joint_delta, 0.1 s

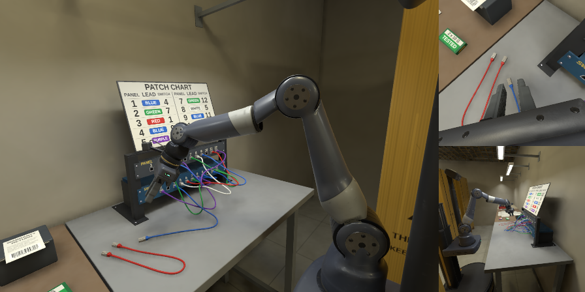R joints -21 30 74 22 49 -50, 579 269 997, 34 44 -83, 86 -51 8, 22. Torso joints 404. Base. Camera -25 585 1298, 66 -71 -22, -74 -68 -3

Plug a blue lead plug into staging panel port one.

R492535531538455421500 B500500500
